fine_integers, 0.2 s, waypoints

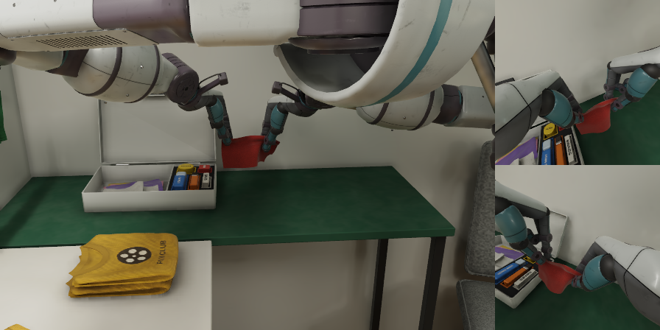R 683 -55 150, 28 26 -93, 94 -27 21, 0, tips 21 49 154, 25 68 156, 9 56 78. L 724 40 170, 1 -39 -92, -86 46 -21, 0, tips 21 -47 154, 25 -65 155, 9 -54 84. Base. Camera -345 500 519, 84 -41 -35, -44 -90 -1
68329,-5517,14958,-24031,-18774,-5989,0,2119,4921,15437,2504,6801,15595,889,5566,7832,72354,3957,17015,14464,-25202,5203,0,2134,-4746,15405,2537,-6545,15533,879,-5448,8450,0,0,0

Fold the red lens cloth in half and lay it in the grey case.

71106,-1334,15055,-23994,-18733,-6001,0,2199,6138,15054,2679,5578,15204,889,5548,7894,75160,8112,17013,14447,-25084,5105,74,2181,-5464,15209,2626,-5728,15305,881,-5455,8403,-64,-38,-2
